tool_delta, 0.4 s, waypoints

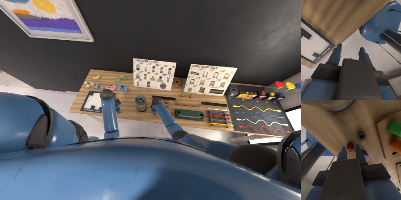R 48 909 338, 0 100 0, 49 0 87, 30. L -261 746 304, 0 100 0, 52 0 -86, 56. Base. Camera 947, 0 89 46, 100 0 0

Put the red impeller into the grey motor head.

R500500500500500500480 L500500500500500500500 B500501500
